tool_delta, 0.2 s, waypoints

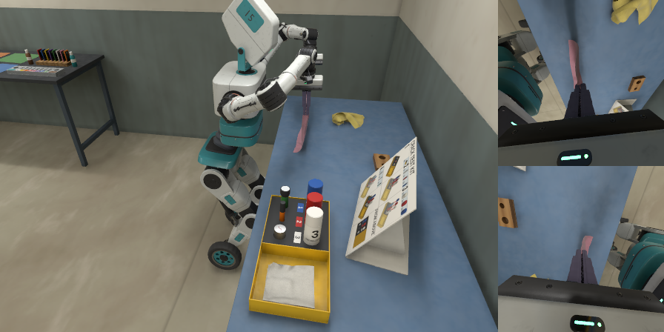R 246 663 1381, 7 99 10, -98 5 18, 2. L 290 651 1620, -2 91 -42, 98 -6 -17, 2. Base. Camera 888, -1 57 82, 100 1 0

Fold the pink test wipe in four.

R502483520495500501498 L509518518507500499501 B500500500
